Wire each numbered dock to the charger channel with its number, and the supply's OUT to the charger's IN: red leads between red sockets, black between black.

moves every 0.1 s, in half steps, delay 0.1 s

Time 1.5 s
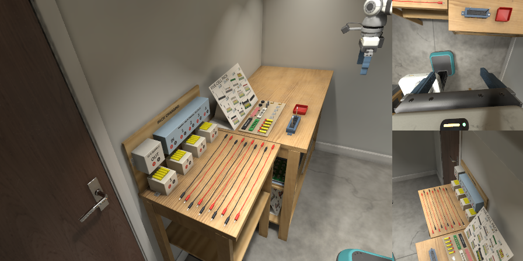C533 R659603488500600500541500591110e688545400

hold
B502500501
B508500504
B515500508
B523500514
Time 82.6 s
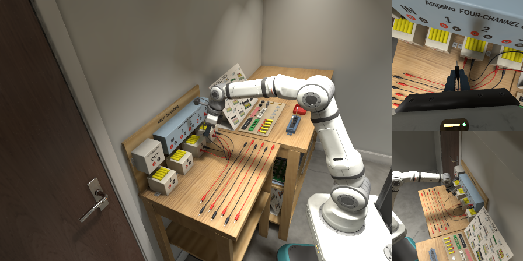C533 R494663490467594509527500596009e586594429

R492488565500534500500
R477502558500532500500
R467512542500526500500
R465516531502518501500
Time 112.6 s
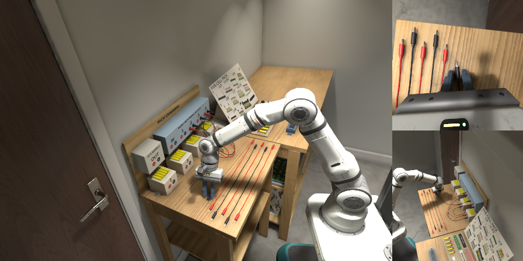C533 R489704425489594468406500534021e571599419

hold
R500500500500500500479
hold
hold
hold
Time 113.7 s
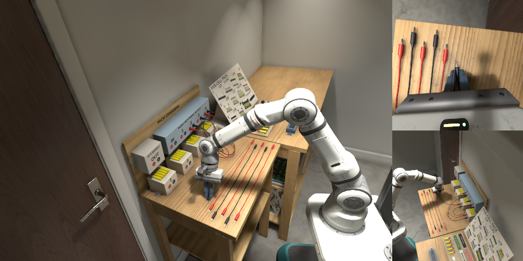C533 R489704425489594468406500534009e571599419

R503474509500508500500
R504464512500516500500
R505454516500524500500
R505450518500530500500
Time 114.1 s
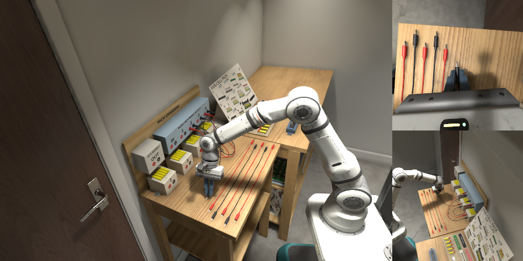C533 R490698427486594469409500541009e576597418

R503450522500536500500
R503454524500538500500
R501460530500540500500
R500468534500540500500
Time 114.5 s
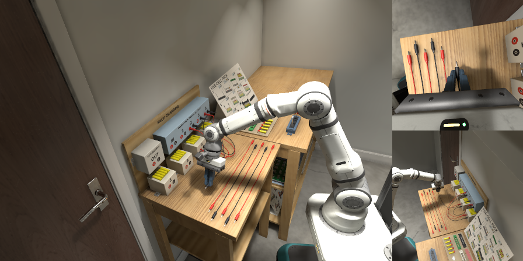C533 R491688432478594474423500563009e583593417

R498474539500540500500
R497480541500540500500
R496482543500540500500
R496482545500540500500
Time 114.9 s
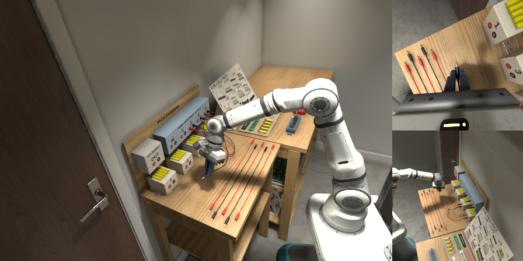C533 R490683440472594481444500583009e586592418

R498482544500538500500
R498484544500538500500
R498482546502540501500
R498482546502540501500
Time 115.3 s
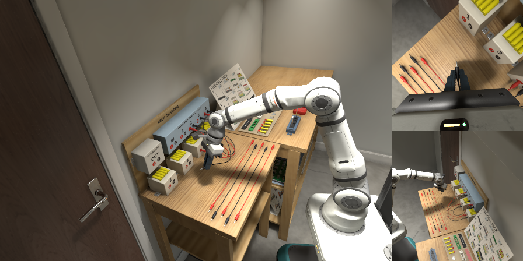C533 R490680448468594488466501594009e587591418

R498482544500540500500
R496484543500540500500
R493494540500540500500
R491504535500538500500
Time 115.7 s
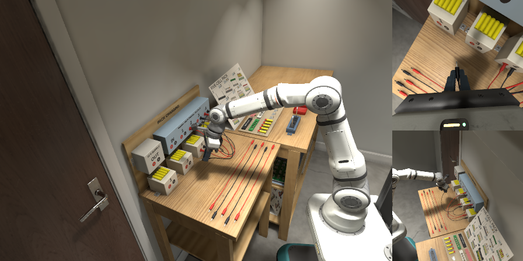C533 R489676459466594499499500600009e588592419

R486520529500538500500
R481532525500540500500
R479542520500540500500
R477546520500538500500
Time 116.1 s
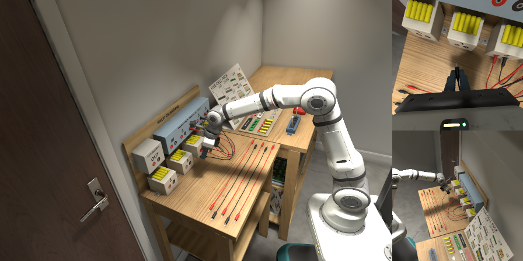C533 R486681465467594509527501596009e582594421

R475550519502532501500
R474552517502528501500
R476548515500520500500
R479540514500514500500
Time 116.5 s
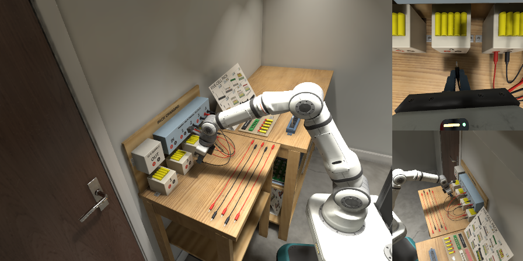C533 R481690468470594516546500589009e576597423

R486526510
R492514504500502500500
R497504501
hold
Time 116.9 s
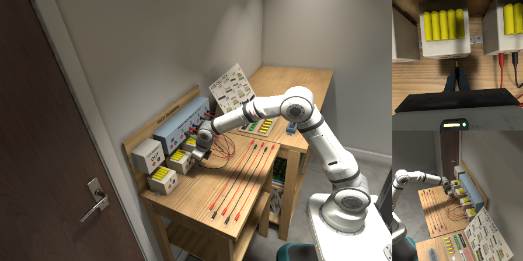C533 R478696470471594518552500585009e571601425

hold
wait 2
R494500504
R489500507500502500500
R486500510
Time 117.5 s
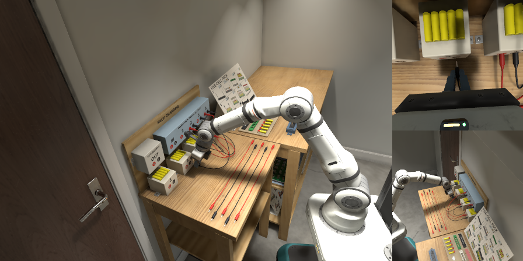C533 R477696471471594518552500585009e570601426

R486498510
R484498510
R482500511
R481502513
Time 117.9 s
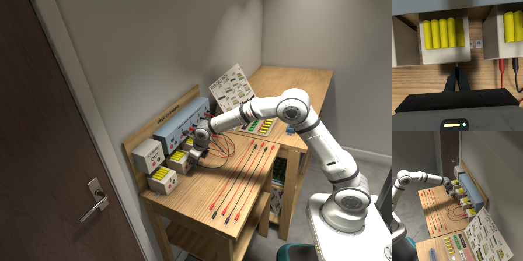C533 R474696473471594517553500585009e568603427

R482502511
R481502513
R484502511
hold
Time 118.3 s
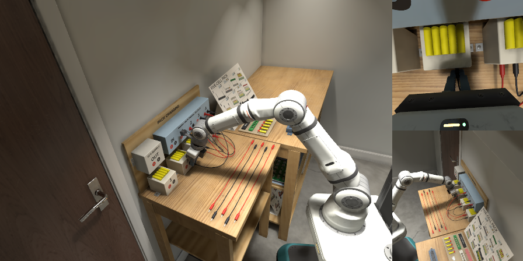C533 R473696474472595517553500585009e566605428

hold
R494502504
R502502501
R504502499
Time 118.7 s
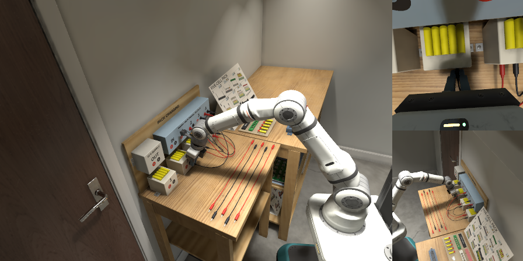C533 R473696474471594517553500585009e567604427

hold
hold
R500500500500500500500
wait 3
R500500500500500500512
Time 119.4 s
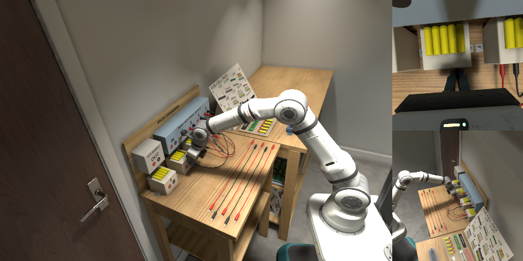C533 R473696474471594518553500585009e567604427

hold
hold
hold
R502498501
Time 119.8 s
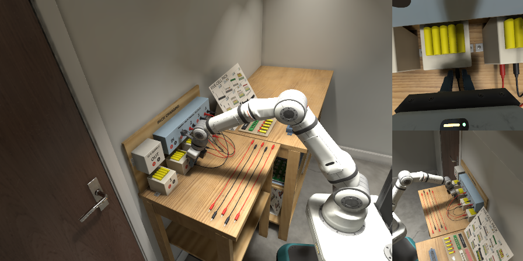C533 R473696474471594518552500585021e567604427

R504494499
R508486496
R513470492500506500500
R521450486500512500500
R533430483500520500500
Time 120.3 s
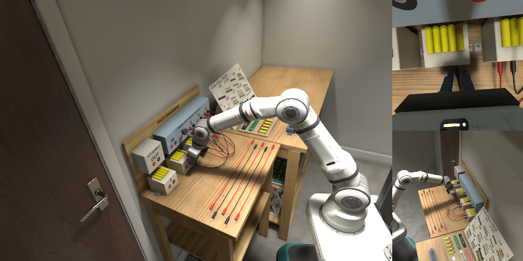C533 R475692473471594519555500584021e571601425

R542416482500528500500
R551418487498534499500
R556428497499536497500
R564452517501538498500
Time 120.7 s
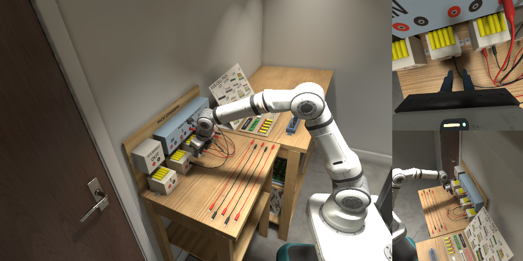C533 R484676470475594524571501570021e581594420

R570474531500540500500
R575494541500540500500
R576506550500540500500
R576516550501538498500
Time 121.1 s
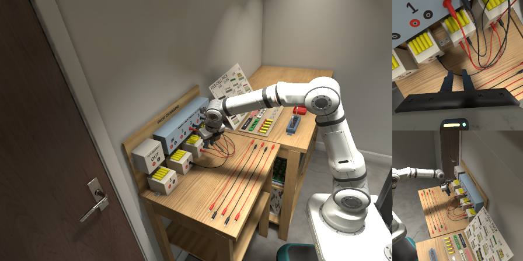C533 R499671476483594530588501548021e589591419

R578520551501538498500
R576522550500540500500
R576524550500540500500
R576524550501538498500
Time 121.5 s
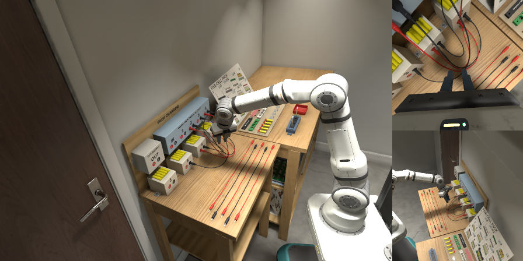C533 R515675487492594533598501521021e594590420

R577526548501538498500
R575524548500540500500
R575524548500540500500
R577526548500540500500
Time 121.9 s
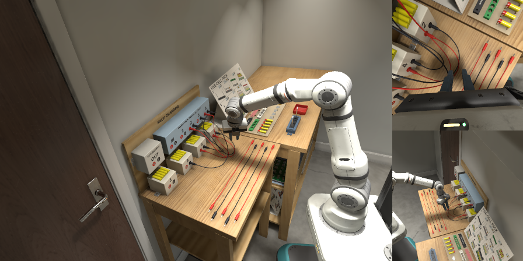C533 R531681497502594534600501492021e596590423

R575526548501538498500
R569532546501538498500
R562538541500538500500
R550544535500534500500
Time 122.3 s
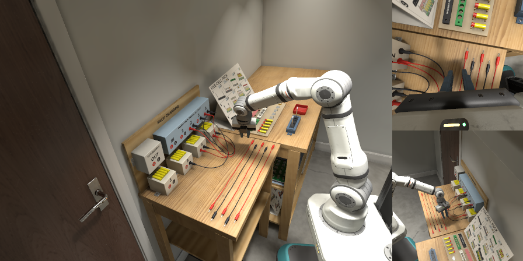C533 R546687507512594532594500465021e597591429

R535546528500528500500
R519538519501520498500
R510526509501512498500
R505512504
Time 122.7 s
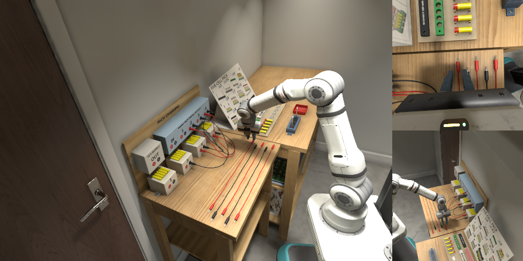C533 R553696512518594529586500448021e594593434

R502506501
hold
hold
hold
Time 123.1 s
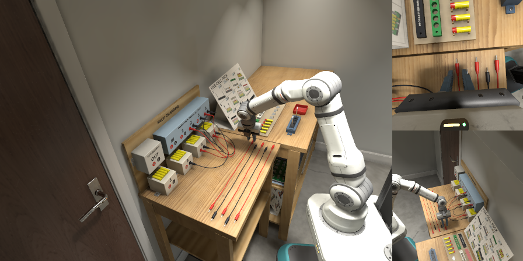C533 R553697512518594529585500447021e594594435

R501508503
R503518505
R504528508500502500500
R506530508
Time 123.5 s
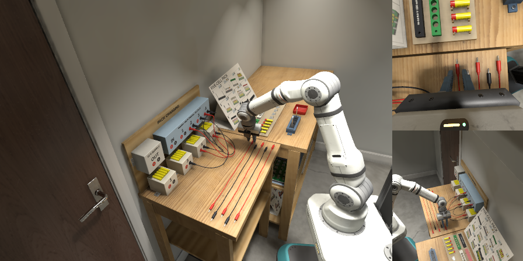C533 R553700513518594529585500447021e593594436

R506524506
R503516505
hold
R500502500
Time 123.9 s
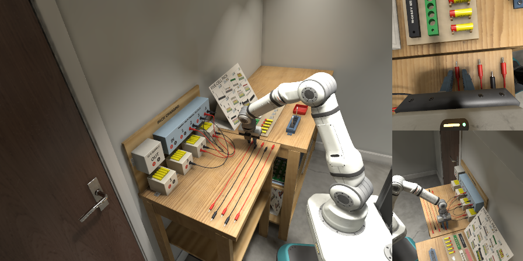C533 R554704514518594529585500447021e592596438

R500500500502500501479
hold
hold
hold
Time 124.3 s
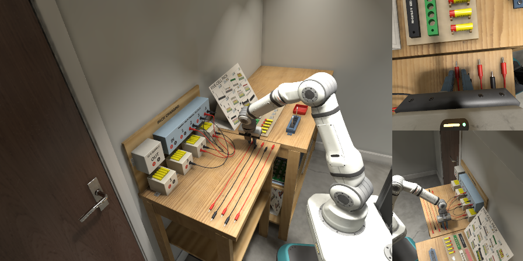C533 R554704514518594529585500447011e592595438

hold
hold
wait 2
R499494497
R497486495499498502500
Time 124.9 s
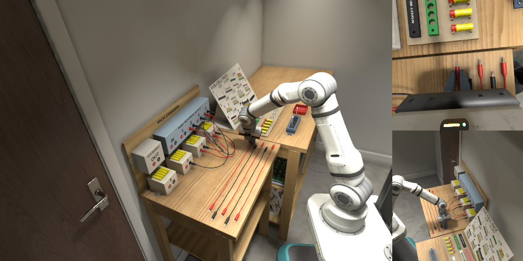C533 R554704514518594529585500447010e592595438

R494470492499490502500
R491454489500484500500
R484440484501476498500
R478434482500468500500
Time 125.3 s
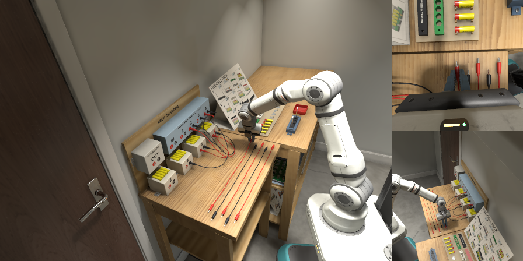C533 R552695512515594531590500456010e595592432

R471438484500462500500
R464446488500460500500
R453456495498460499500
R448462500500460500500
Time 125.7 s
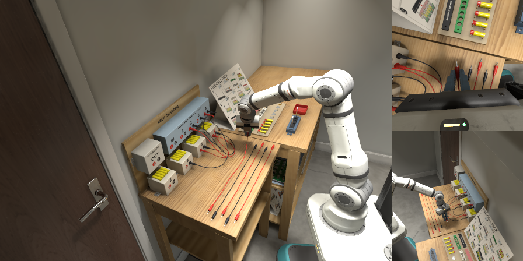C533 R546684509507594534598500480010e599590427

R442466502500460500500
R441466502500460500500
R441466502500460500500
R443466500500460500500
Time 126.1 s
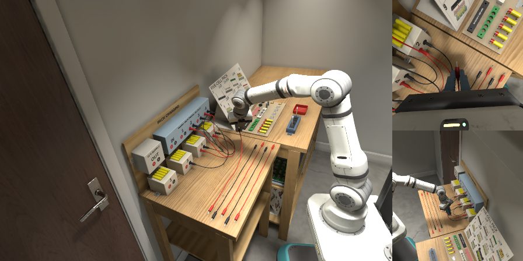C533 R532676510496594534599500512010e597590427

R441466500499460502500
R441468500499460502500
R441468500502460501500
R443466500502460501500
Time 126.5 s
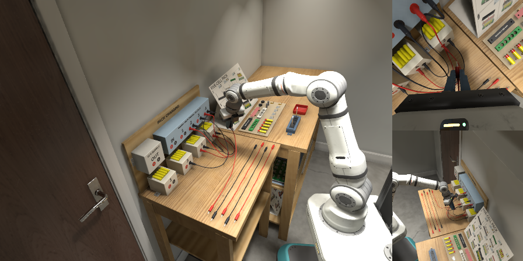C533 R521670510487594532593500537010e594591428

R443466500500460500500
R441468500500460500500
R441470500500460500500
R442474504500460500500
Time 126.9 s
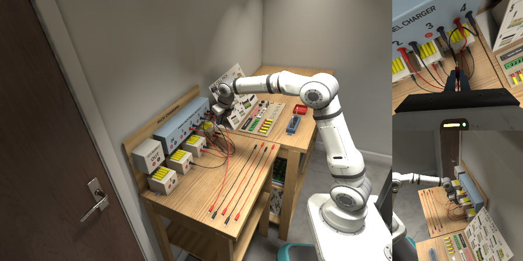C533 R508662509478594526576500565010e589594432

R442486510499462502500
R443502515499464502500
R450512519500472500500
R457518522500480500500
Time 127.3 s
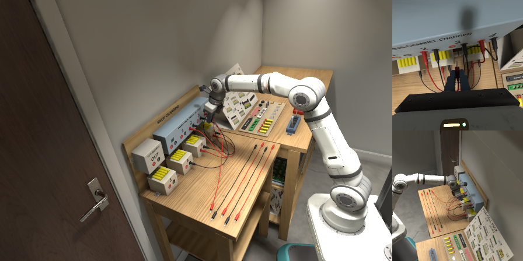C533 R496662512472594519557500582010e581600439

R472514516502488501500
R484508510
R494502504
hold
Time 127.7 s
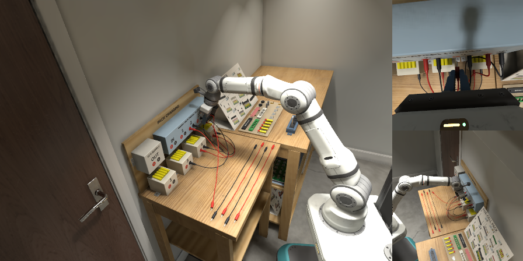C533 R492664515471594518553500585010e578603442

R500500500
hold
hold
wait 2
R495500503
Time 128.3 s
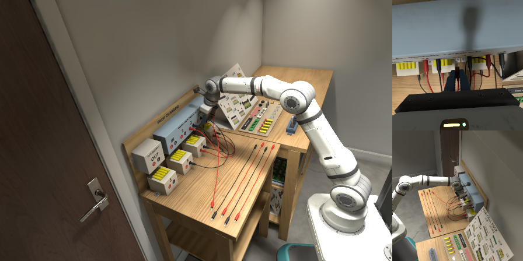C533 R492664515471594519553500585010e578603442

R489500507
R485500508
R485500508
R484500510
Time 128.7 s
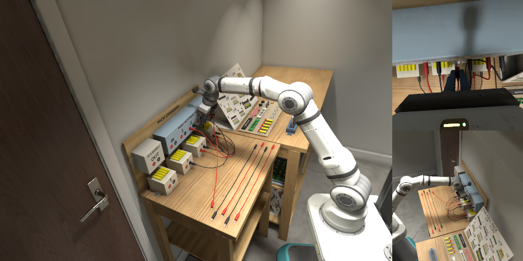C533 R490664516471594518553500585010e576605443

R482498511499498502500
R482500511
R482500511
R482500511
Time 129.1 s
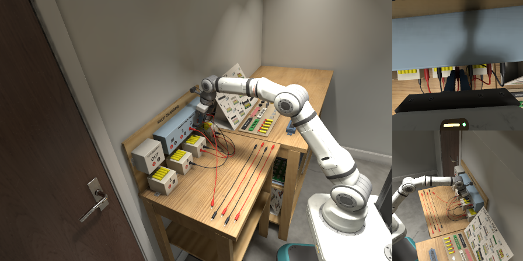C533 R487664518471594517552500585010e573608446

R484500510
hold
R487500508
R492500504
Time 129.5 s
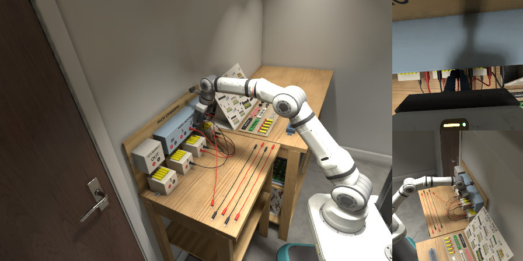C533 R487664518472594517552501585010e572609446

R500500500
R503500499
hold
hold
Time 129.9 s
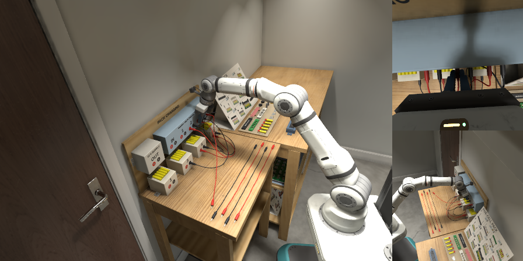C533 R487664518470594518552500585010e574607445

hold
hold
R503498499500500500511
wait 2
R500500500
